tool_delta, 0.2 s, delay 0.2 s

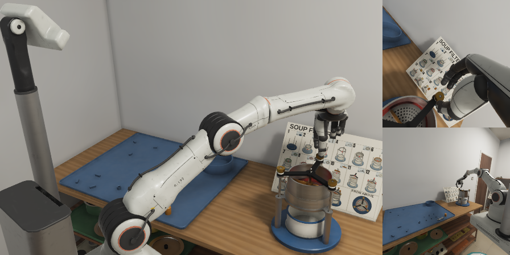R 434 740 1362, -1 100 -1, 21 1 98, 43, tips 21 35 176, 33 99 178, 9 99 177, -14 57 94, -30 55 85. Base. Camera 1036, -2 42 91, 100 4 0

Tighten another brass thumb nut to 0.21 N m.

R500500520500500500500t500500500i500500500m500500500r500500499l500500500 B500500500
